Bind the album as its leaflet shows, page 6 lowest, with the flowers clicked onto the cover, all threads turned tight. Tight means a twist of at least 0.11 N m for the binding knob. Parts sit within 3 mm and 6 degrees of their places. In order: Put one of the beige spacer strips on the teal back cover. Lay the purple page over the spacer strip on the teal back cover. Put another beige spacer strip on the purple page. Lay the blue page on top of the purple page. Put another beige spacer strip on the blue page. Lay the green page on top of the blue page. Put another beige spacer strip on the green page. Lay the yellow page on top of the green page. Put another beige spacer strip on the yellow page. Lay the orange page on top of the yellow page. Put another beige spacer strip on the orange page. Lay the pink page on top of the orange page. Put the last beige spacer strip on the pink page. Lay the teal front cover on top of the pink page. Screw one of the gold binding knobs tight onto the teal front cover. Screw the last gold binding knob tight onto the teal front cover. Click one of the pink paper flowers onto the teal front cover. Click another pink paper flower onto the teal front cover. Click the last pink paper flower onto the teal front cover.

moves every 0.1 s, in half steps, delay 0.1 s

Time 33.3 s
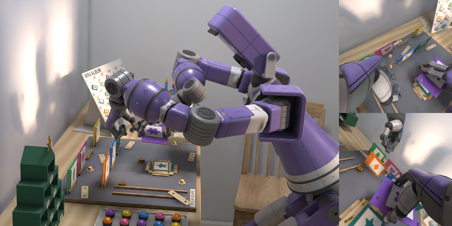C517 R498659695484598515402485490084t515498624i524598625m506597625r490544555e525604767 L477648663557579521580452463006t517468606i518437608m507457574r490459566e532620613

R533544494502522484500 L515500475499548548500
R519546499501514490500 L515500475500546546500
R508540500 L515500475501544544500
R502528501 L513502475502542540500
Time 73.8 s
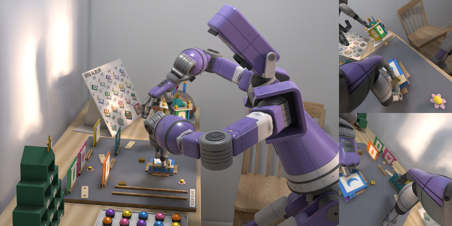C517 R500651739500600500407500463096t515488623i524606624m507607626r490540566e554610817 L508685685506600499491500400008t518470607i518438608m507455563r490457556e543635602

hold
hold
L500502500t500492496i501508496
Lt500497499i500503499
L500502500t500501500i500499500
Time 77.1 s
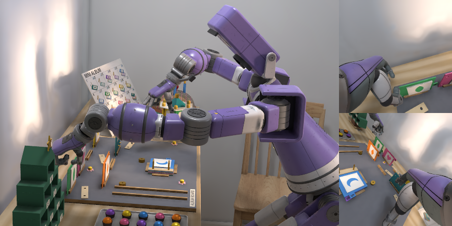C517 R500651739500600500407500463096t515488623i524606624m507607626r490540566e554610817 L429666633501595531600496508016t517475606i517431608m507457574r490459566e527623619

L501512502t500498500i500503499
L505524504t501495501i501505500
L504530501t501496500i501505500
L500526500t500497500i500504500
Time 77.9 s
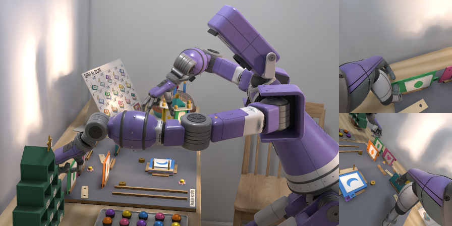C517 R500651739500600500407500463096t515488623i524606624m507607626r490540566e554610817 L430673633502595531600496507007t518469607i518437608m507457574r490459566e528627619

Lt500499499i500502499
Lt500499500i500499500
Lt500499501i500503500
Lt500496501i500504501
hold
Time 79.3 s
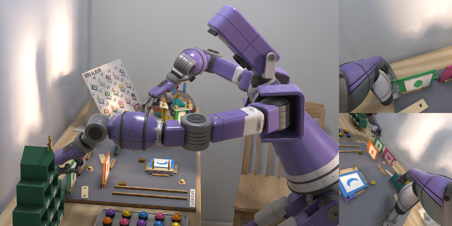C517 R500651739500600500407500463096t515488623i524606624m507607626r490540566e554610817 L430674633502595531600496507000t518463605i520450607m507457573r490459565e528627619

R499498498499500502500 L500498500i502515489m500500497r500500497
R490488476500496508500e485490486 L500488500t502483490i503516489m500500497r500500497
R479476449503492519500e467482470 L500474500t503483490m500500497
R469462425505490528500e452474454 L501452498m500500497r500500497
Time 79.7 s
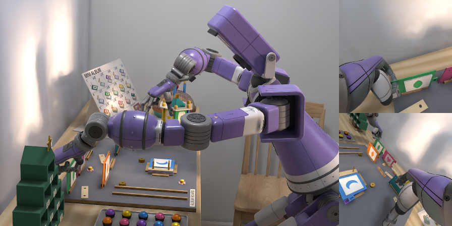C517 R499650735496600500408496461096t515488623i524605624m507607626r490540566e553609816 L430672634501595531600496507000t517462606i520450608m507457569r490459561e528627619

R462454411505488535500e443476437 L502432501t503483489i504516488m500500497
R462456411505488535500e447478436 L502414501m500500497r500499497
R465458414503488534500e454478434 L505400505501500496500
R470464426502490530500 L526418528507496481500m500499498r500499498
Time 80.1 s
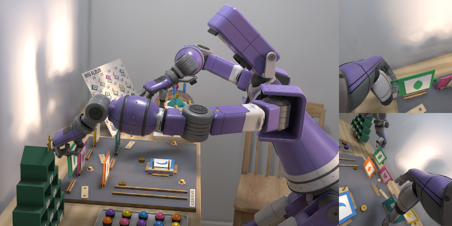C517 R490640717472596503415476453096t515488623i524605624m507607626r490540566e541604803 L430656633502595531600496507000t517462606i519450608m507457565r490459558e528620619

R474468437503492526500 L547446554515490467500
R478474451503494519500 L563480573518486455500m500499498r500499499e500474506
R483482464502494515500 L573502582522484448500
R491492481 L577510583523484446500
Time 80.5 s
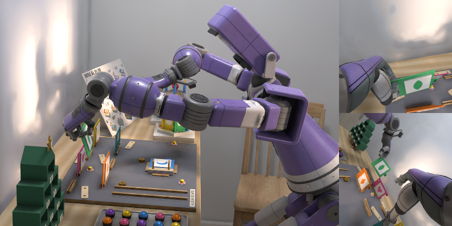C517 R484634704456590503423464448096t515488623i524605624m507607626r490540566e534601792 L441646646522588542594470513000t517462606i519450608m507456563r490458556e527612621

R497498495499500504500 L578514586525486447500
L579514584525486447500
L579516584525484447500
R500500500 L574514578522486450500
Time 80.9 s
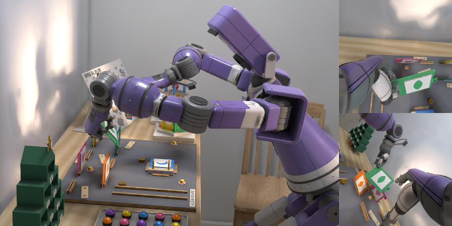C517 R483633703453588503424461447096t515488623i524605624m507607626r490540566e533601790 L459648665547565560574434515000t517462606i519450608m507456563r490457556e527614621

L567512568520488456500e502520492
L558512559517490461500
L550512551516490465500
L540510542514492473500
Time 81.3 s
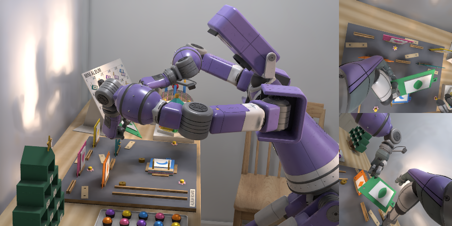C517 R483633703453588503424461447096t515488623i524605624m507607626r490540566e533601790 L473649679557540572549413510000t517462606i519450608m507456563r490457556e527619619

L530506533510494480500
L518504517505496489500
L507502506
hold
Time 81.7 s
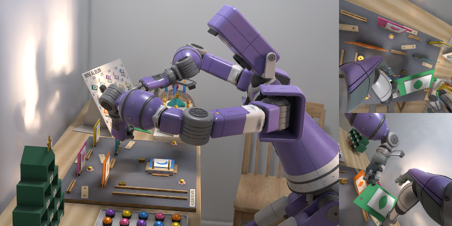C517 R483633703453588503424461447096t515488623i524605624m507607626r490540566e533601790 L479650685558529576537407507000t517462606i519450608m507456563r490457556e528622618

hold
R500524485499502496500
R497548472496506491500
R491556471496508493500e479522469
R489554478497506495500
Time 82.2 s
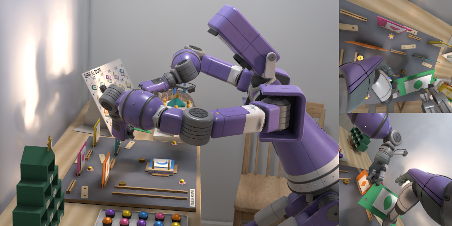C517 R483638700456590503422463449096t515488623i524605624m507607626r490540566e531604787 L479650685558529576537407507000t517462606i519450608m507456563r490457556e528623618

R489544489
R488536497
R492518500
hold
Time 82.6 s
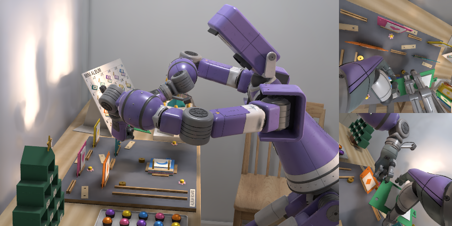C517 R480648697458591503420465452096t515488623i524605624m507607626r490540566e529609783 L479650685558529576537407507000t517462606i519450608m507456563r490457556e528622618

hold
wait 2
Rt500506501i500496501m500495500
hold
Rt500507501i500494501
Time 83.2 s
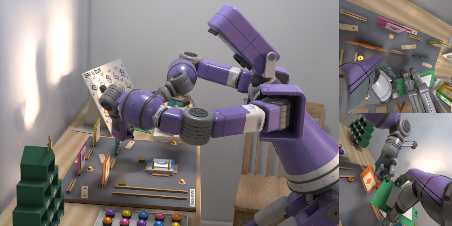C517 R480649697458591503420464452096t515490623i524603625m507604626r490540566e529609783 L479650685558529576537407507000t517462606i519450608m507456563r490457556e528622618

Ri500495500m500496500
Rt501499501i500495500m500496500
Ri500501500m500496500
Rm500495500
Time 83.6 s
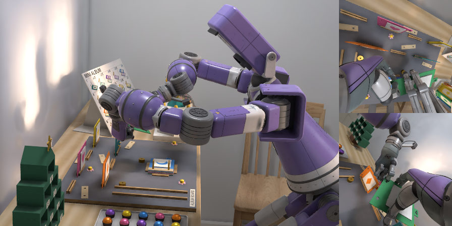C517 R480648697458591503420464452091t515492624i524599625m506599625r490540566e529609783 L479650685558529576537407507000t517462606i519450608m507456563r490457556e528622618

hold
Rt499503501i499497501m500499500
Rt499508502i499494501m500498500r500500498
Rt500510502i499493501m500497500r500500497
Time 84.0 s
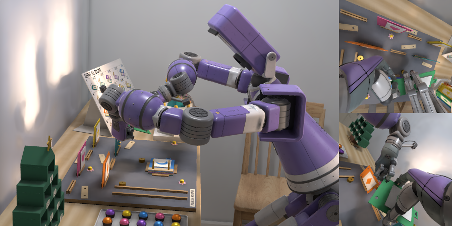C517 R480648697458591503420464452090t515493625i524599626m506597625r490540566e529609783 L479650685558529576537407507000t517462606i519450608m507456563r490457556e528622618

Rm500496500
Rm500495500r500500497
Rr500500497
hold
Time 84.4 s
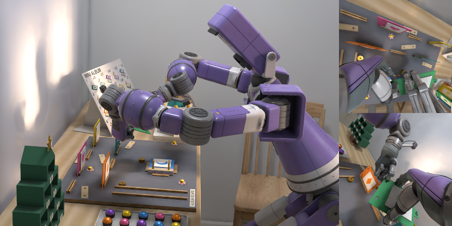C517 R480648697458591503420465452087t515495625i523598626m506596625r490540562e529609783 L479650685558529576537408507000t517462606i519450608m507456563r490457556e528622618

Rr500501497
hold
Lt502491495i502509494
Rr500501498 Lt499500500i500501500
Lt500501500i500499500
Lt500502500i500498500
Rr500501498 Lt501502500i500498500
Lt500503499i499498500
Lt500508501i498490500m500501504r500501504
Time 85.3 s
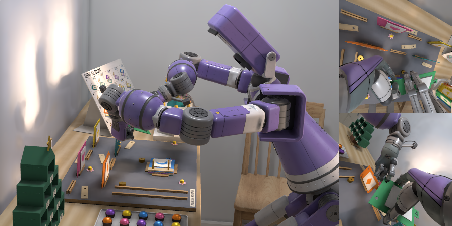C517 R480648697458591503420464452087t515495625i523597626m506596625r490542556e529609783 L479650685558529576537407507000t517464606i519448608m507456563r490457556e528622618

Lt500506501m500502507r500501505
Lt500502501m500501509r500501505
Lt500498500i500498500r500501505
L494498490m499499504r500501505
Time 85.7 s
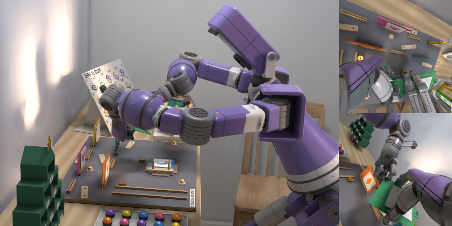C517 R480648697458591503420464452087t515495625i523597626m506596625r490543555e529609783 L479650685558529576537407507007t517470607i518438608m507457569r490458561e528622618

L489494472
L483490454500508506500m500500502
L481486441499520518500
R504504499501504496500 L488488447498532531500m500500501
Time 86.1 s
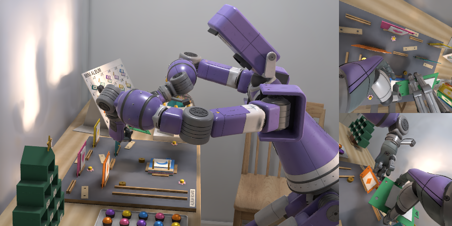C517 R480648697458591503420464452087t515495625i523597626m506596625r490543555e529609783 L477649680559530575539408505006t517468607i518438608m506457573r490459566e528622618

R515508498500512492500 L498492462495540540500
R531516494499520489500 L503496472496546546500
R543524493500528484500e489494458 L507498475495548548500
R552530493501536480500 L509498475495550548500
